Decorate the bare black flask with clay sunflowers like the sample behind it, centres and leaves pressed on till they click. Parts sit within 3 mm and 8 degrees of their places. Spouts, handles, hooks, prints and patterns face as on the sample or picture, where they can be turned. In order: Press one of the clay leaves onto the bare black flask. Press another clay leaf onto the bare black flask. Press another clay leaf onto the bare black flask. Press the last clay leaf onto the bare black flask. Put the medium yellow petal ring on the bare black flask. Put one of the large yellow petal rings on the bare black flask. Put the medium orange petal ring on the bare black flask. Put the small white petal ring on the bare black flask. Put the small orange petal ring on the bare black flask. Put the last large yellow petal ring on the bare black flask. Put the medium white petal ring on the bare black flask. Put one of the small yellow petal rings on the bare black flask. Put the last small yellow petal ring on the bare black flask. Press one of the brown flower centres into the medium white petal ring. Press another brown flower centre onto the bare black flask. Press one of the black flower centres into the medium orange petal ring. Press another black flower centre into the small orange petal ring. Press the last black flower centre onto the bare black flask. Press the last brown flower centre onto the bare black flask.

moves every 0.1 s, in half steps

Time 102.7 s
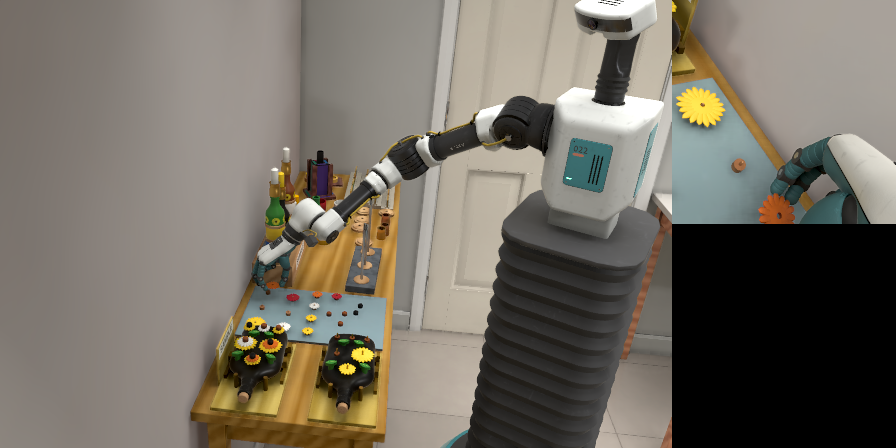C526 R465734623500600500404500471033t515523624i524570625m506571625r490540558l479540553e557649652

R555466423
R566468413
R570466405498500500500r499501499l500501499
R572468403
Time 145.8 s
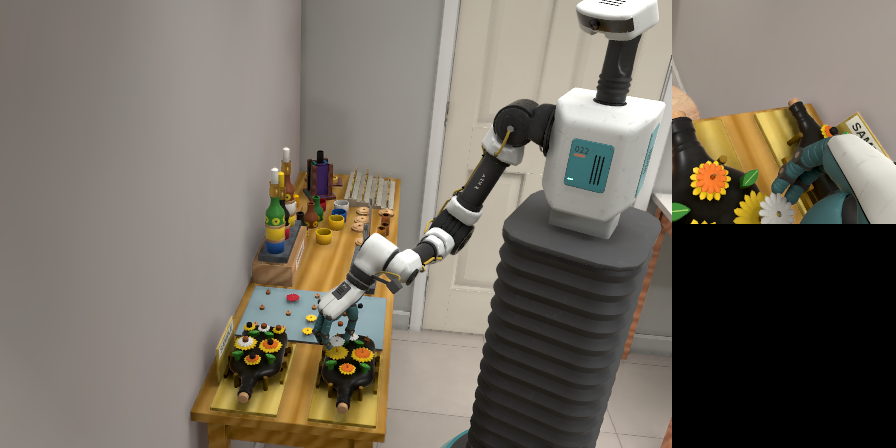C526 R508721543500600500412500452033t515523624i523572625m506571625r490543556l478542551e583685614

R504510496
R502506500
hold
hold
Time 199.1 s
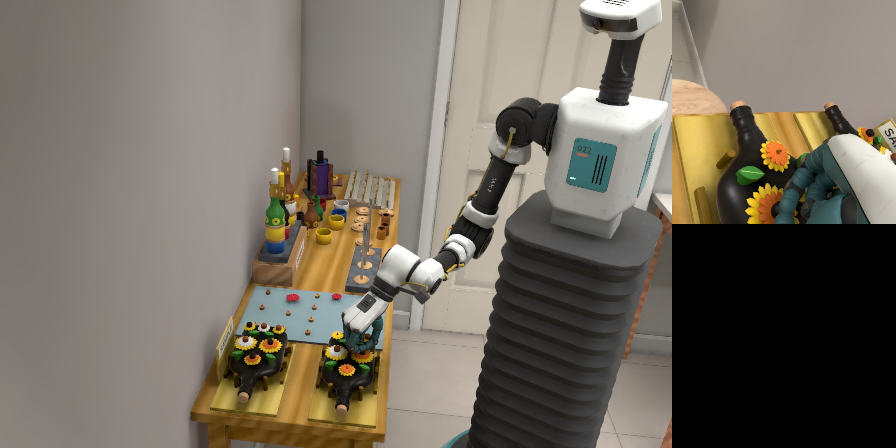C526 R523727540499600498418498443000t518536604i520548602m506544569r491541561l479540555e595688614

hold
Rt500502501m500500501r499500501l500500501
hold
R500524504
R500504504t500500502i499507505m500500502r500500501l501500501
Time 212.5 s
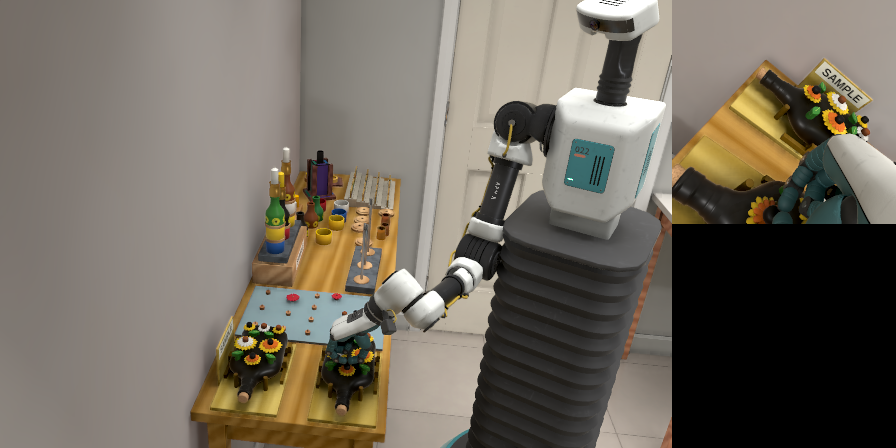C526 R513725529500600500401500513000t518536607i519554608m506544574r490540566l479539559e594686584

R509478530500504500500t500493500i499511500
R511484548500506500500i499506500
R509488570500510500500
R510494586502512500500
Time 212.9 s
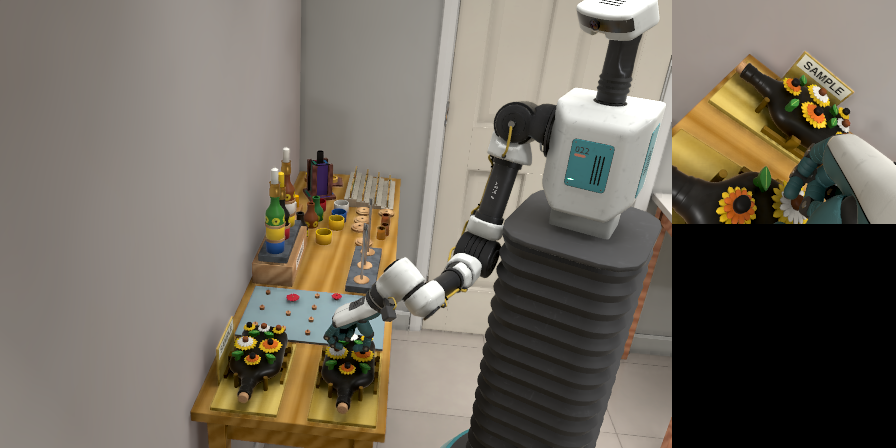C526 R515722538500600499401500517011t518529607i518565608m506544574r490540566l479539559e594688591

R512500600502514500500
R514504606500514500500
R514508608500514500500
R514512610500514500500
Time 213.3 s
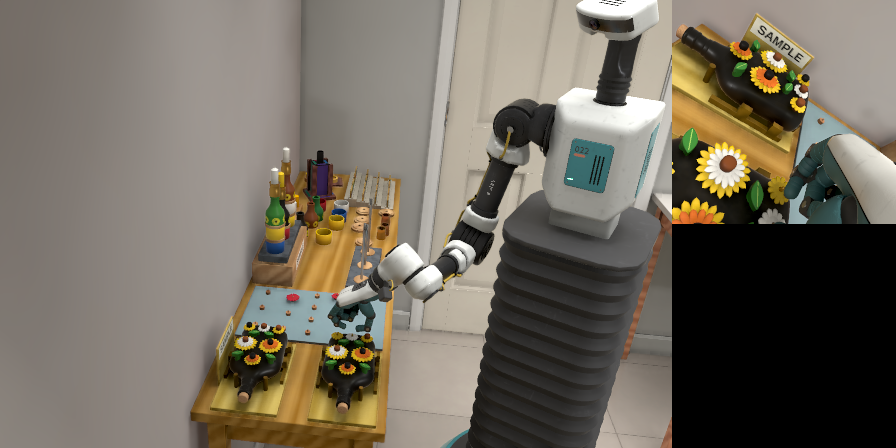C526 R517723559500600499404500526011t518529607i517565608m506544574r490540566l479539559e595689611

R514520610500516500500
R514526610502516500500
R514528608502514500500
R514530606500514500500
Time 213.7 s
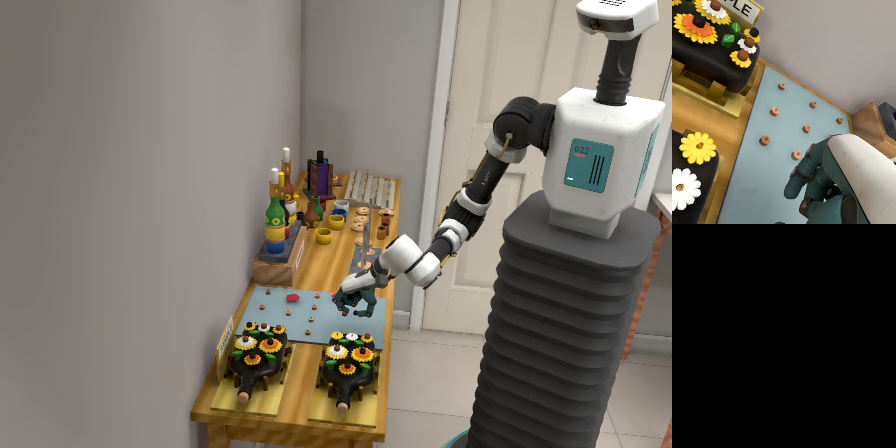C526 R519728578500600500406500535011t518529607i517565608m506544574r490540566l479539559e594683635

R512534602500514500500
R510536592500514500500
R509534576502512500500
R509532558502508500500
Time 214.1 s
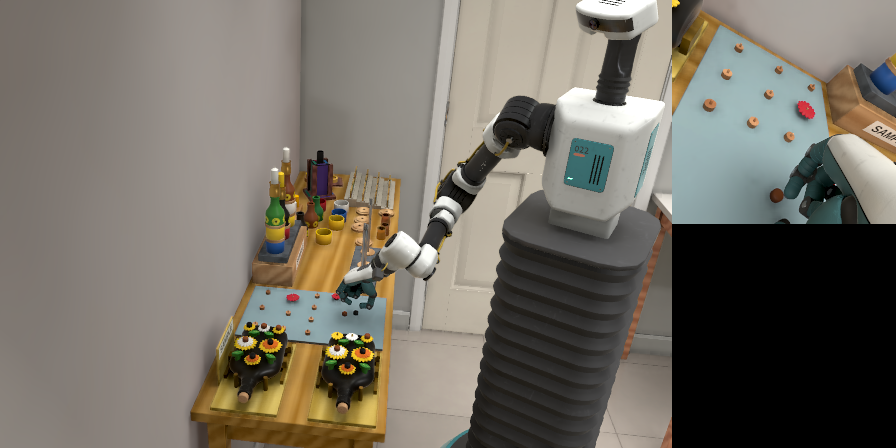C526 R522736600500600499411500545011t518529607i517565608m506544574r490540566l479539559e592672653

R505530538
R504528522500504498500
R502520510
R502516502
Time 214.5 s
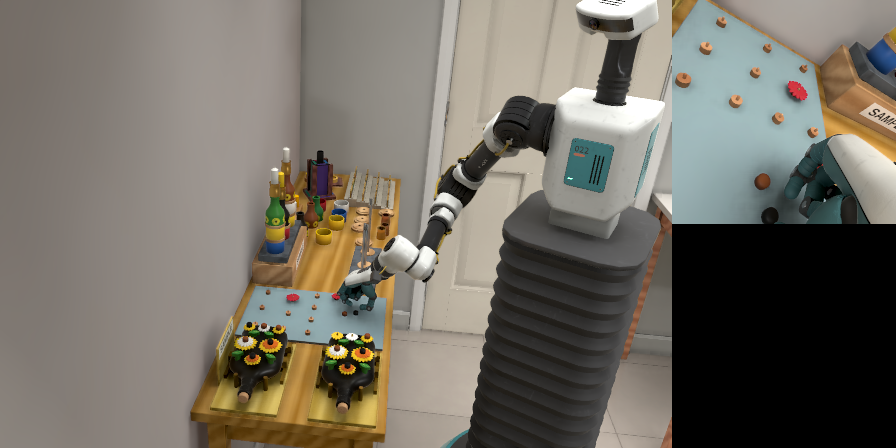C526 R523742606500600499412501547011t518529607i517565608m506544574r490540566l479539559e593671656

hold
hold
hold
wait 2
R498498496
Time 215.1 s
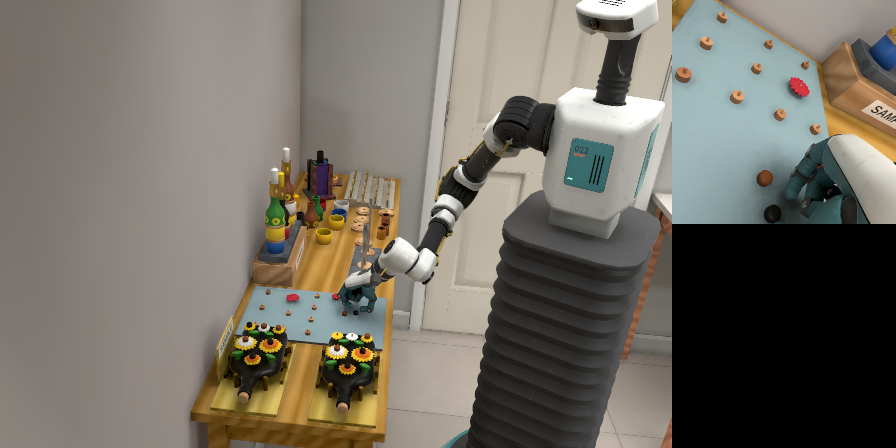C526 R523743606500600500412501547011t518529607i517565608m506544574r490540566l479539559e594671655

R498498494
hold
hold
R500498498
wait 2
R500508498
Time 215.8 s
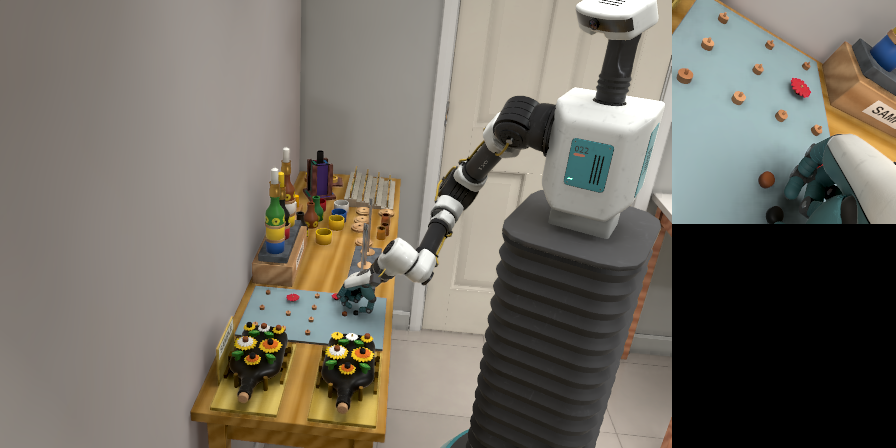C526 R523743606500600500412501547011t518529607i517565608m506544574r490540566l479539559e594672655

R500516498
R502518498
R502512498
R502506498
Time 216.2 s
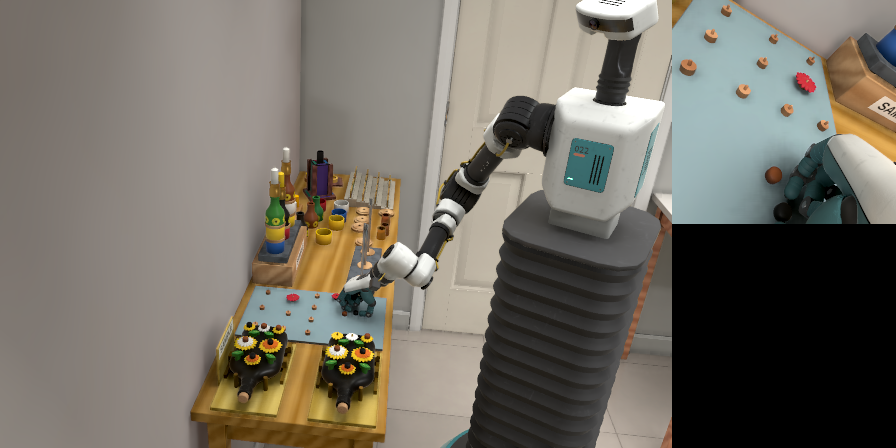C526 R523746606500600500412501547011t518529607i517565608m506544574r490540566l479539559e595674653

hold
hold
Rt500505500i501496501
hold
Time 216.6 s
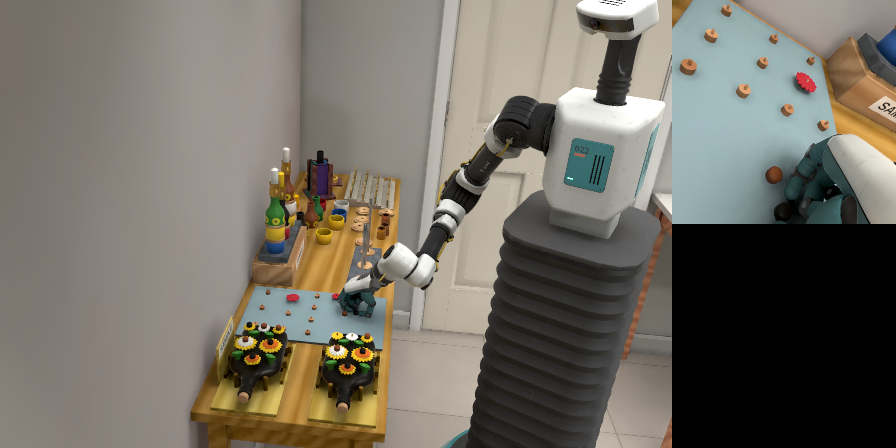C526 R522747606500600500412500547008t518531607i518564607m506544574r490540566l479539559e595674653

Ri500495501
Ri500495500
Rt500501500i500495500
Rt500498500i500499500
Rt500500498i500498499m500500499r500500499l500500499
